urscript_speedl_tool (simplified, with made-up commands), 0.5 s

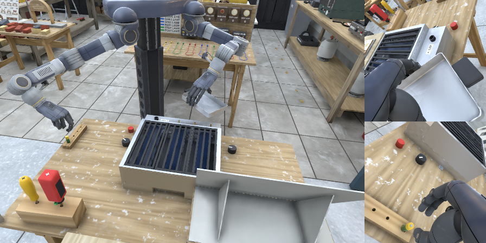R -501 653 787, 0 100 0, 99 0 -12, 28, tips 15 25 124, 23 68 126, 6 68 125, -10 40 66, -22 39 60. L 105 583 952, 0 100 0, 80 0 59, 96, tips 16 20 119, 22 -114 120, 4 -111 124, -12 -111 120, -28 -104 102. Base. Camera 761, 2 61 79, 100 -4 0

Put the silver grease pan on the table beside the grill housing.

right: speedl(in_tool([0.000, 0.000, 0.000, 0.00, 0.00, 0.00]), a=5)
right: rq_move(180)
right: set_thumb([0.000, 0.000, 0.000])
right: set_index([0.000, 0.000, 0.000])
right: set_middle([0.000, 0.000, 0.000])
right: set_ring([0.000, 0.000, 0.000])
right: set_little([0.000, 0.000, 0.000])
left: speedl(in_tool([0.084, 0.005, 0.002, 0.00, 0.00, 0.68]), a=5)
left: rq_move(0)
left: set_thumb([0.000, 0.000, 0.000])
left: set_index([0.000, 0.000, 0.000])
left: set_middle([0.000, 0.000, 0.000])
left: set_ring([0.000, 0.000, 0.000])
left: set_little([0.000, 0.000, 0.000])
set_base([0.000, 0.000, 0.000])
